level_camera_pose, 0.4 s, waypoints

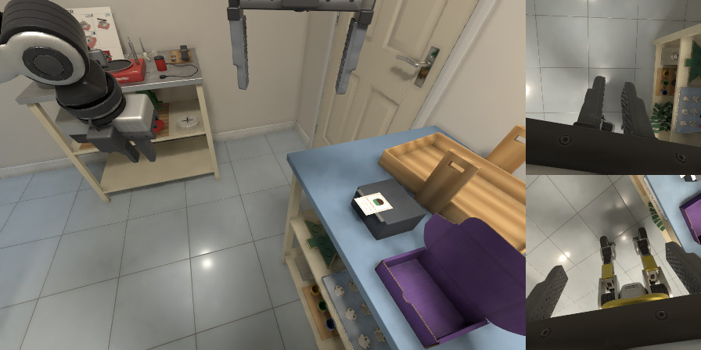R 36 116 281, 0 100 0, 99 0 -11, 110. L -219 267 317, -3 95 31, 100 0 8, 20. Base. Camera 512, 0 71 70, 100 0 0
R509529320500600500599500489110 L445567329497595531600500508020 B500500500

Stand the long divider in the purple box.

L445567329497595531600500509020 B500500485
